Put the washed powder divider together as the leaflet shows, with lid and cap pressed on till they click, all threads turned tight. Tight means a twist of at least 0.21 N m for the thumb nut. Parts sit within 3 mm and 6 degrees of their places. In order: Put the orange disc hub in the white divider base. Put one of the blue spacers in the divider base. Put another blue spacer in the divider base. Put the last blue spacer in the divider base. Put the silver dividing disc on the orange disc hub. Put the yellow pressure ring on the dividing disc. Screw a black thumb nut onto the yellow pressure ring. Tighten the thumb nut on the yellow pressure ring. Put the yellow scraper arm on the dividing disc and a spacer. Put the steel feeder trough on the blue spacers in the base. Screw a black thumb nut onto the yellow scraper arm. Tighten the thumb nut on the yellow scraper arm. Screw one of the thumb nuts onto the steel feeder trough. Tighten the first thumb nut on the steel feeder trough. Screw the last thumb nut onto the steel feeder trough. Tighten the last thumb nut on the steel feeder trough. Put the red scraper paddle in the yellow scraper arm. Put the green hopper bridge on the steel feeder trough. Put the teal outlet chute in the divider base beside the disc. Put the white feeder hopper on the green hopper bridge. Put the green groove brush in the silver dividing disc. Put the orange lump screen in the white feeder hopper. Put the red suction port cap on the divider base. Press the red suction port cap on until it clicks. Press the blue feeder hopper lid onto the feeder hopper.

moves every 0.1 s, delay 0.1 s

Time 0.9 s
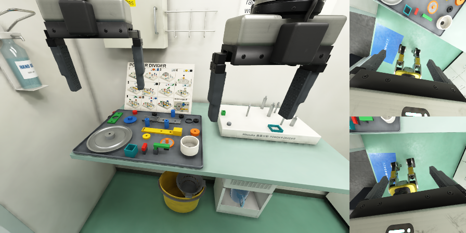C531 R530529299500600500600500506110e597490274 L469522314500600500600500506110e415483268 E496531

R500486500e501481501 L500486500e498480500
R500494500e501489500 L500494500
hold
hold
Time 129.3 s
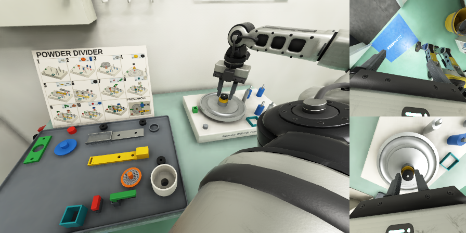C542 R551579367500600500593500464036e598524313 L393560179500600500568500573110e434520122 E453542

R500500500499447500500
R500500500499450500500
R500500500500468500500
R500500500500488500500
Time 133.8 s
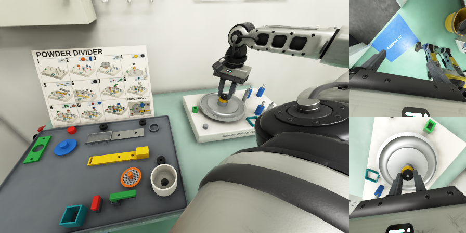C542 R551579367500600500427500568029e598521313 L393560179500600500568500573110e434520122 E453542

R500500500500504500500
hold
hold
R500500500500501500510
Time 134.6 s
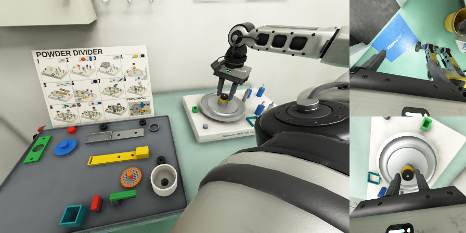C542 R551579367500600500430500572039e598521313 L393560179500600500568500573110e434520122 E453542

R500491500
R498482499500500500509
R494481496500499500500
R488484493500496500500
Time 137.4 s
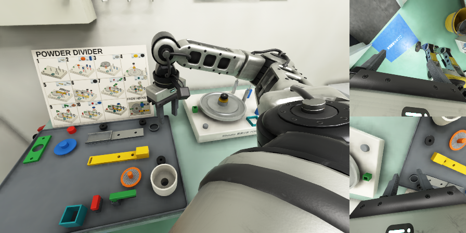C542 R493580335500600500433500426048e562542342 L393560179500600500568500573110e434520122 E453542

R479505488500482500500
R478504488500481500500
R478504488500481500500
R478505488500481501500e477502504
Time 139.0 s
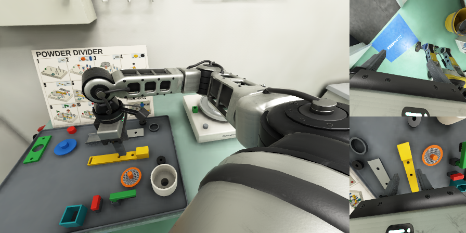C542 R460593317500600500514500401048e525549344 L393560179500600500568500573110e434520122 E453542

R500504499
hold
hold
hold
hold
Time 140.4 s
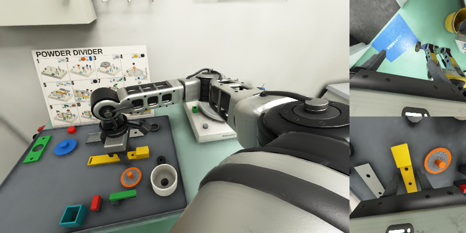C542 R460604316500600500515500401048e527554343 L393560179500600500568500573110e434520122 E453542

hold
R500500500499500500468
hold
hold
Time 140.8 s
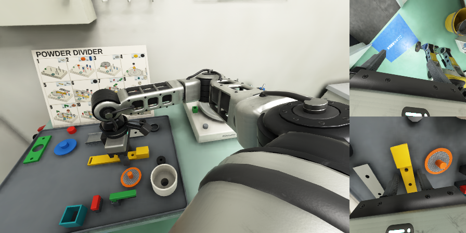C542 R460605316500600499515499401030e527554343 L393560179500600500568500573110e434520122 E453542

hold
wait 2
R500491501
R503481501
R510478503
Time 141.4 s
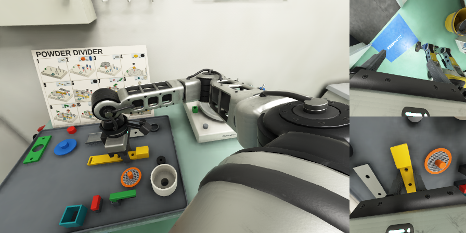C542 R461602316500600499515499401029e527552344 L393560179500600500568500573110e434520122 E453542

R519480506
R531481511
R542483514501500500500
R548484516
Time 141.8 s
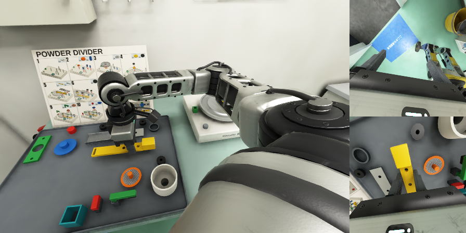C542 R471593319500600500515500401029e541547345 L393560179500600500568500573110e434520122 E453542

R550484516
R551484516
R551484516
R551484517
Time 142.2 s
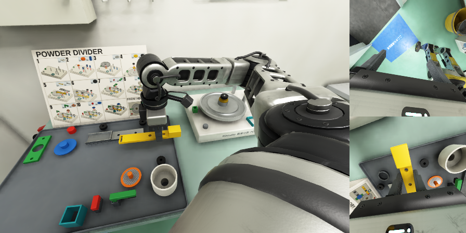C542 R493586326500600500515500401029e567539340 L393560179500600500568500573110e434520122 E453542

R551485517500499500500
R551486517
R551487517
R551488517e540481456
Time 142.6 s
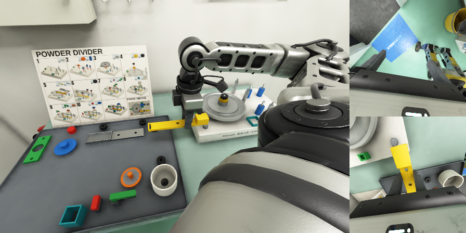C542 R513580333499600500516500401029e585531329 L393560179500600500568500573110e434520122 E453542

R552489518e535485454
R552489518e528488456
R552489517
R552489517500499499500
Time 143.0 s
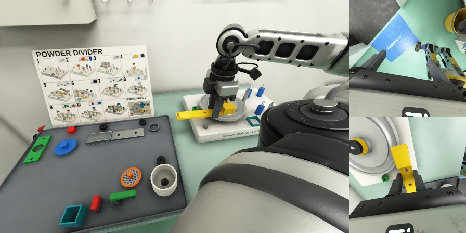C542 R538575341499600500516500401029e603523304 L393560179500600500568500573110e434520122 E453542

R552489517
R552489517e509499474
R552490517
R552493518
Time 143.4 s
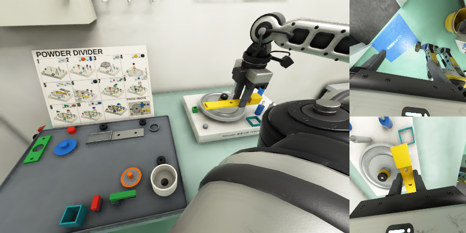C542 R561570348499600500516500401029e607521292 L393560179500600500568500573110e434520122 E453542

R552495518
R549496516
R545498515501499499500e501502497
R536501512
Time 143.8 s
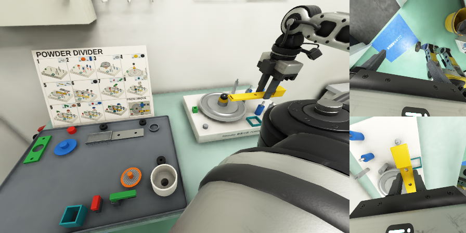C542 R584568356499600500517500401029e608521288 L393560179500600500568500573110e434520122 E453542

R525505509
R514511505
R507515503500500500500
R503514501
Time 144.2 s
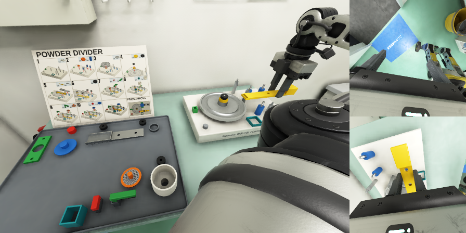C542 R593572359500600500517500402029e608522288 L393560179500600500568500573110e434520122 E453542

R501510500
R500504500
hold
hold
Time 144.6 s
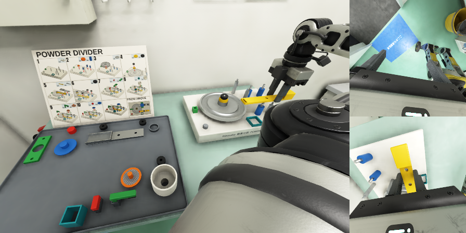C542 R594575359500600500517500401029e608522288 L393560179500600500568500573110e434520122 E453542

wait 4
R499501500
R499503501
R499504502
R500505501
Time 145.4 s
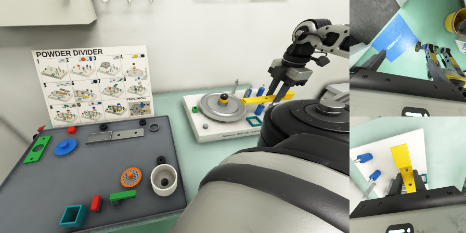C542 R594576359500600500517501402029e608522289 L393560179500600500568500573110e434520122 E453542

R500505500
R500505500
R500505500
R500505500
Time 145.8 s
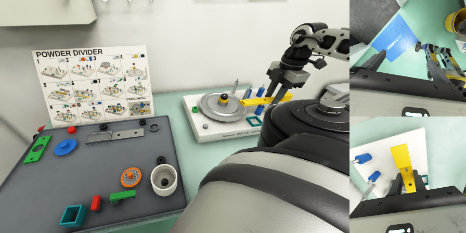C542 R594578360500600500517500401029e608522289 L393560179500600500568500573110e434520122 E453542

R500505500
R500505500
R500505500
R500505500
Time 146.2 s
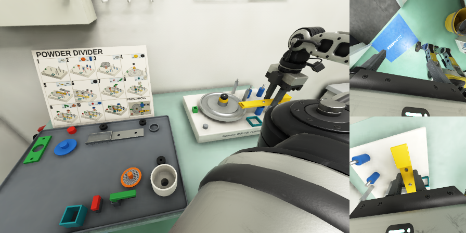C542 R594581360500600500517500401029e608523289 L393560179500600500568500573110e434520122 E453542

R500505500
R500505500e501506499
R500504500e501506499
R500503500e500501500
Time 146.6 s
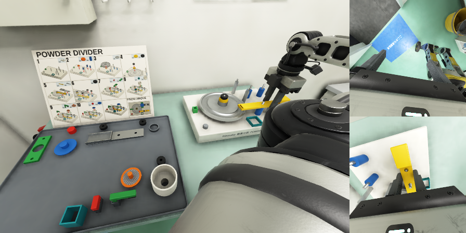C542 R594583360499600501517501401029e609525289 L393560179500600500568500573110e434520122 E453542

hold
hold
hold
R500502500500500500510
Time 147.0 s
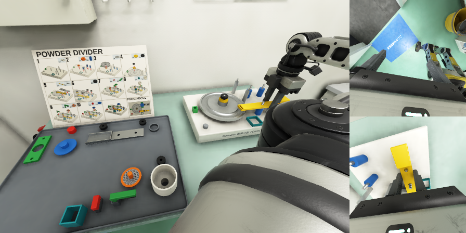C542 R594583360500600501517501401029e608524289 L393560179500600500568500573110e434520122 E453542

hold
hold
hold
R500495499
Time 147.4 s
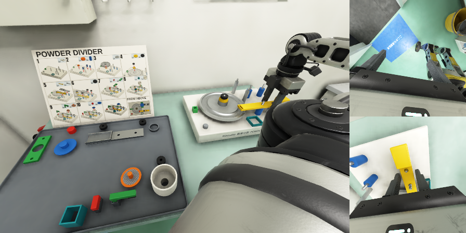C542 R594584360500600501517501402039e608524289 L393560179500600500568500573110e434520122 E453542

R500486500
R499478500500500500519
R497473500
R492476498
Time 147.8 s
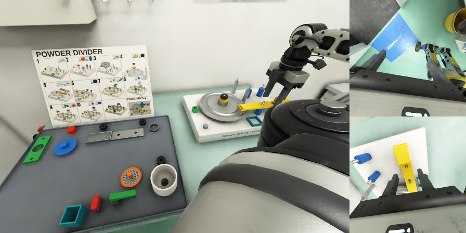C542 R593575360500600501517501402058e608522289 L393560179500600500568500573110e434520122 E453542

R484484497
R473490496e499501505
R461495495
R453497493499500500500
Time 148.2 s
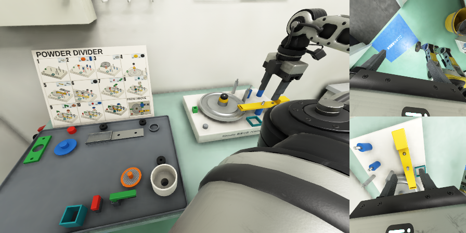C542 R582570358500600501517501401058e608521291 L393560179500600500568500573110e434520122 E453542

R448498492
R447498492
R448499492e492504524
R448500492e489508529
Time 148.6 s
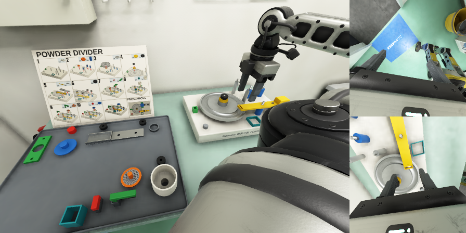C542 R559569354500600500517500401058e605522300 L393560179500600500568500573110e434520122 E453542

R447501493
R447504493
R448509492
R449511492
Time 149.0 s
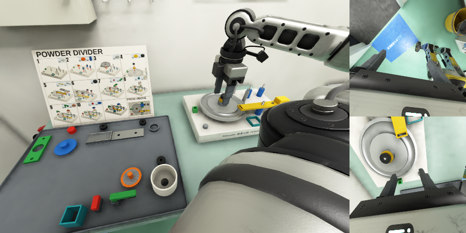C542 R538570352500600500517500402058e600524311 L393560179500600500568500573110e434520122 E453542

R449511492
R449511492
R449512493
R449512493
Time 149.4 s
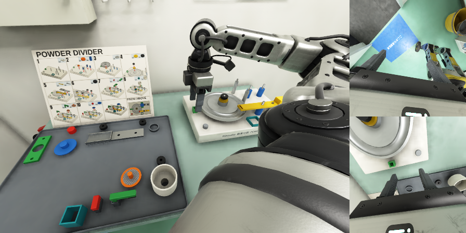C542 R513576348500600500517500402058e582532331 L393560179500600500568500573110e434520122 E453542

R449511492
R448511492
R448512492e452515520
R448512492e450510516
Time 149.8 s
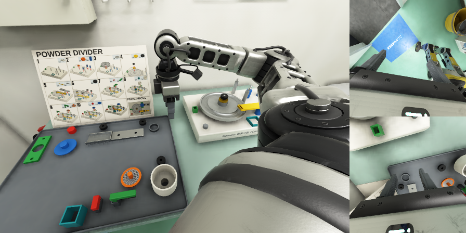C542 R490581344500600500517500401058e561540342 L393560179500600500568500573110e434520122 E453542

R449511493e450512511
R449511493e450512507
R449512492
R450511492
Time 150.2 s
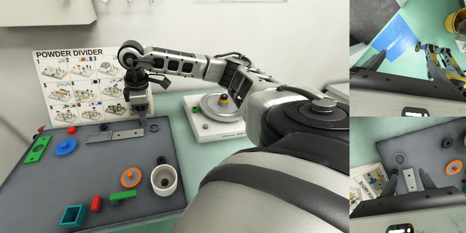C542 R468586341501600500517500401058e538545346 L393560179500600500568500573110e434520122 E453542

R451510493
R458511494
R468513495
R480515497
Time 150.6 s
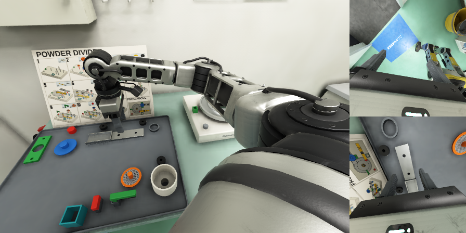C542 R449591338500600500517500401058e520547344 L393560179500600500568500573110e434520122 E453542

R490518499
R496516500
R499511500
R500506500
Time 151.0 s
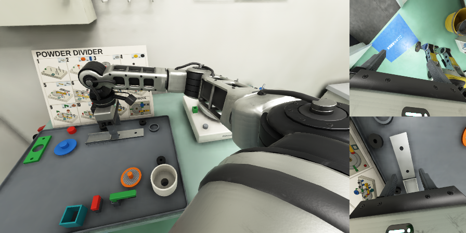C542 R446597338500600500517500401058e518550342 L393560179500600500568500573110e434520122 E453542

R500503500
R500501500
hold
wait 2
R500503501
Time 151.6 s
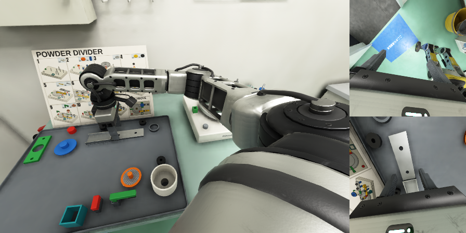C542 R446598338500600500517500401058e518550342 L393560179500600500568500573110e434520122 E453542

R500506501500499500500
R500509501
R499510500
R500509500
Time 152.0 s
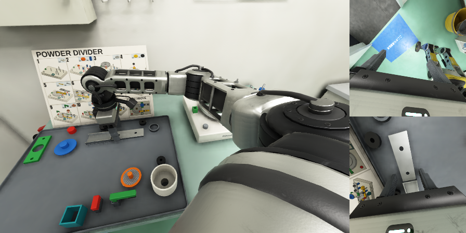C542 R446601338500600500518500402058e518552342 L393560179500600500568500573110e434520122 E453542

R500507500
R500505500
R500504500
hold
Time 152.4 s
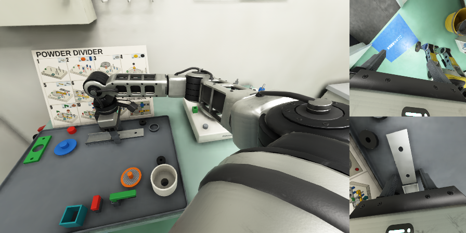C542 R446604338500600500518500402058e518553342 L393560179500600500568500573110e434520122 E453542

hold
R500499500500500500468
hold
hold
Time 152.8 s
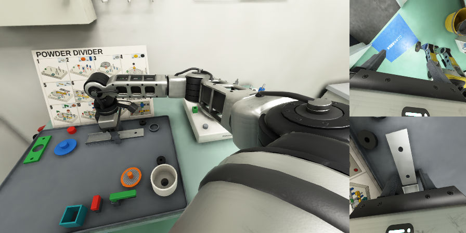C542 R446605338500600500518500402039e518553342 L393560179500600500568500573110e434520122 E453542

hold
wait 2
R500490500
R502481501
R509476503
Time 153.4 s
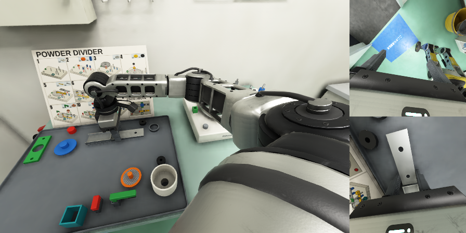C542 R446602338500600500518500402040e519551342 L393560179500600500568500573110e434520122 E453542

R517476506
R529478511
R539481515
R546482517
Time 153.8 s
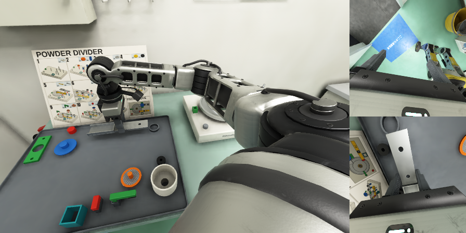C542 R456592342500600500518500402040e530547345 L393560179500600500568500573110e434520122 E453542

R549482517
R549482517
R549481517
R549481518
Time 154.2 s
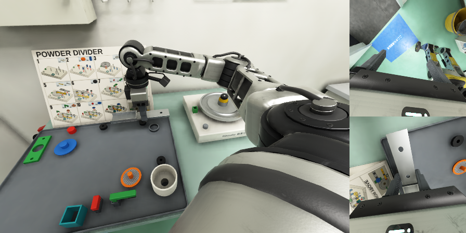C542 R477584349500600500518500402040e551542345 L393560179500600500568500573110e434520122 E453542

R549482518
R549482518
R549482518
R548481517
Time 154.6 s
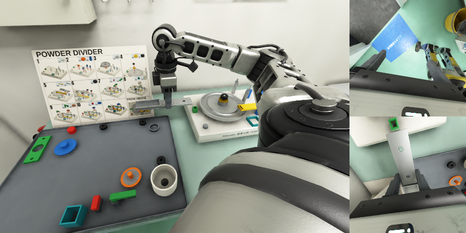C542 R499576357500600500518500402040e570536339 L393560179500600500568500573110e434520122 E453542

R549482517
R549484518
R550487518
R551490519
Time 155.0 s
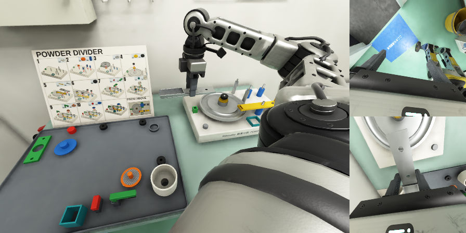C542 R521569365500600500518500402040e584531330 L393560179500600500568500573110e434520122 E453542

R551493519
R551495519
R552495518
R552496518500501500500e513497485
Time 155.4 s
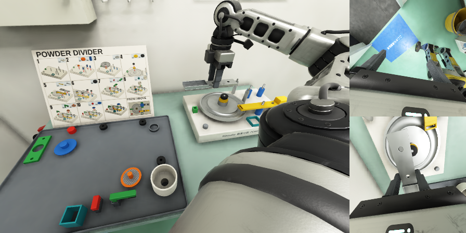C542 R544566373500600500518500402040e592527321 L393560179500600500568500573110e434520122 E453542

R552498518e509498489
R551500519e506500493
R551501519e504498494
R550503518e502499497
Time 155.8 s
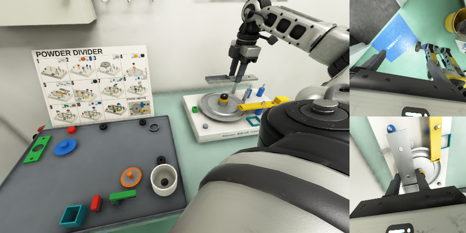C542 R566566381499600499517499402040e596526317 L393560179500600500568500573110e434521122 E453542

R547505517
R537507514
R526510510
R515514506
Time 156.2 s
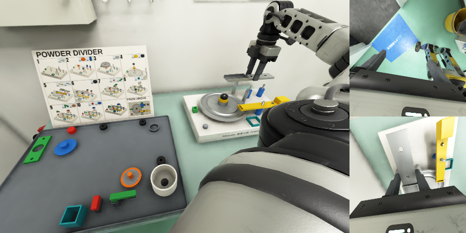C542 R585568388499600499517499401040e595526318 L393560179500600500568500573110e434520122 E453542

R507516503
R503514501
R500509500
R499504500
